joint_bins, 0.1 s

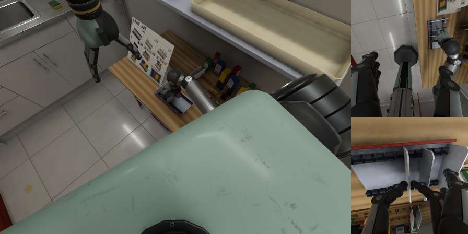R joints 7 10 0 90 -35 -84 20, 541 -285 72, 21 -11 -97, 95 27 17, 4, tips 0 -13 144, 23 78 145, 0 9 147, -23 78 145. L joints 130 3 -110 92 -71 39 -91, 484 -39 503, 0 0 -100, 0 -100 0, 126, tips 0 76 145, 23 -74 147, 0 -74 147, -23 -74 147. Torso joints 917. Base. Head -31 66. Camera 106 -32 820, 35 -21 -91, -52 -86 0

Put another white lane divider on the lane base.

128 126 131 131 126 124 126 30 128 128 128 128 132 125 128 128 128 128 131 126 128 128 128 128 128 128 128 255 128 128 128 128 128 128 128 128 128 128 128 128 128 128 128 128 128 128
